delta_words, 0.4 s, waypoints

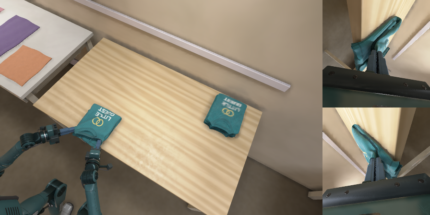R -317 1004 296, -5 42 91, -22 88 -42, 2. L -479 997 369, 81 39 44, 21 -89 41, 3. Base. Camera 1844, 3 89 46, 100 -3 0

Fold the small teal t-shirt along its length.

R left 4 down 17 near 8 tipaway 2 tipright 1 close 2 L left 5 down 17 near 8 tipaway 2 cw 1 tipright 1 open 2 B500500500
